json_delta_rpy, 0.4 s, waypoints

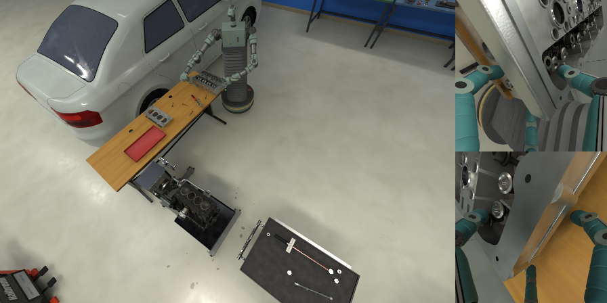R 363 -522 814, -55 39 -74, 54 -51 -67, 121, tips 0 -71 146, 58 34 147, -58 34 147. L 419 -135 826, -39 -65 -65, -31 -57 76, 83, tips 0 50 147, 43 -25 146, -43 -24 146. Base. Camera 2389 178 2515, -49 -10 -87, -6 99 -9

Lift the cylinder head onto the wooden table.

{"right": {"position": {"x": -1.9, "y": 1.0, "z": -0.3}, "rotation": {"roll": 0.1, "pitch": 0.0, "yaw": 0.5}, "grip": 0.83, "thumb": {"thumb_x": 0.0, "thumb_y": 4.1, "thumb_z": 1.1}, "index": {"index_x": 0.2, "index_y": 0.5, "index_z": -0.4}, "middle": {"middle_x": -0.2, "middle_y": 0.4, "middle_z": 0.1}}, "left": {"position": {"x": -0.2, "y": 0.1, "z": 0.5}, "rotation": {"roll": 0.1, "pitch": -0.1, "yaw": 0.0}, "thumb": {"thumb_x": 0.0, "thumb_y": -0.1, "thumb_z": 0.0}, "index": {"index_x": -0.3, "index_y": 0.3, "index_z": 0.0}, "middle": {"middle_x": 0.4, "middle_y": 0.2, "middle_z": 0.0}}}
